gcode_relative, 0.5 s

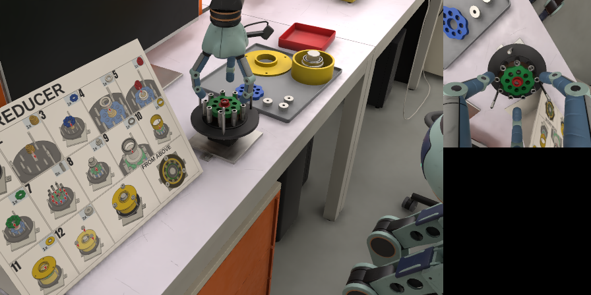R 456 177 138, 0 0 -100, -34 94 0, 85, tips 0 -51 147, 44 25 146, -44 25 147. Base. Camera -3 918 657, 42 -67 -61, -85 -53 0

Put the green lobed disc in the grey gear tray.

G91 G1 X0.0 Y0.1 Z-30.9 A0.0 B0.0 C0.0 S85.8
